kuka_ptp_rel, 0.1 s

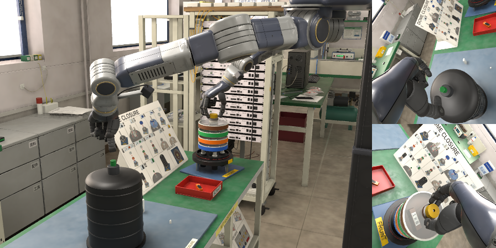R joints 52 81 -114 105 47 -41 46, 477 -140 244, -1 -2 -100, 88 47 -2, 34, tips 15 22 125, 24 71 125, 6 71 125, -10 40 66, -21 39 60. L joints 67 86 -110 41 -39 69 90, 510 508 278, 0 0 -100, -64 77 0, 30, tips 16 -16 107, 16 -78 107, 7 -44 74, -10 -40 66, -21 -39 59. Torso joints 770. Base. Camera -110 1341 611, 42 -87 -25, -90 -44 0

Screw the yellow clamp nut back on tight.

R: PTP_REL {A1 -1.58, A2 3.64, A3 -3.02, A4 -1.75, A5 10.34, A6 5.82, A7 -10.44}
R: GRIP(34.4)
L: PTP_REL {A1 0.04, A2 0.02, A3 -0.01, A4 0.05, A5 0.01, A6 -0.01, A7 0.00}
